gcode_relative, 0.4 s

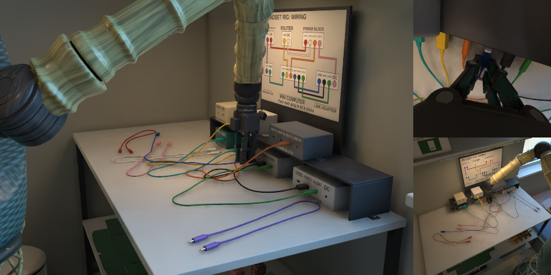R 708 -465 46, -1 1 -100, -69 -73 0, 15. Camera -560 -874 464, 89 38 -26, 39 -92 -1

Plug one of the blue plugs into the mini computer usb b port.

G91 G1 X10.9 Y-10.1 Z0.2 A0.0 B0.0 C0.0 S0.0
